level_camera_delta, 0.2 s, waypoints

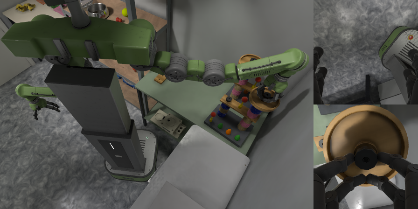R 522 798 548, 0 100 0, 65 0 -76, 32, tips 18 -23 146, 18 25 146, -18 7 141, -18 -7 141. L -791 1100 657, 0 100 0, 91 0 40, 126, tips 18 74 147, 18 -74 147, -18 -74 147, -18 74 147. Base. Camera 1942, -3 84 54, 100 3 0

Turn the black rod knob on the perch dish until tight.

R503500498500478500502t500499500i500501500m500502500r500499500 L500500500500500500500 B500500500
